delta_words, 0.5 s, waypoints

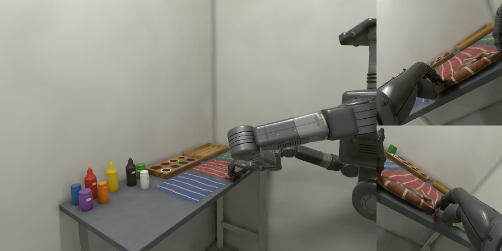R 338 419 1239, -49 84 26, -67 -54 51, 0, tips 16 48 122, 22 56 126, 4 54 124, -12 50 122, -28 52 109. L 220 419 1085, -37 84 40, 67 54 -51, 0, tips 18 -46 121, 19 -59 126, 4 -54 123, -13 -52 122, -28 -54 110. Base. Camera 448, 0 16 99, 100 3 0

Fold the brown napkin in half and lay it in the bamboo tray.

R right 3 up 3 near 3 open 31t499474503i498516499m500517501r500518500l500519500 L right 3 up 3 near 3 open 34t497525503i502486499m500481502r500479500l500481500 B500500500
